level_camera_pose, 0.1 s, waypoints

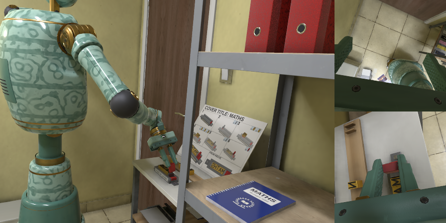R 47 401 1004, 44 75 -50, -86 18 -48, 23. L -508 15 1669, 35 90 26, 63 -2 -78, 110. Base. Camera 481, 1 19 98, 100 -7 0
R512600501544575450414518452023 L373504667535590526563498422110 B500500500

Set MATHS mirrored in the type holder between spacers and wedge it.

R512602501544575450414518452015
